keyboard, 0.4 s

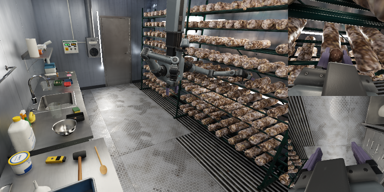R 261 554 1316, 0 100 0, -83 0 -56, 94. L 1280 557 1775, 88 39 27, 29 1 -96, 39. Base. Camera 1823, 1 41 91, 100 -2 0

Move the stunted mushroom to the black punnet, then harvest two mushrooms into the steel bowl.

L> d1 r1 s1 e12 x2
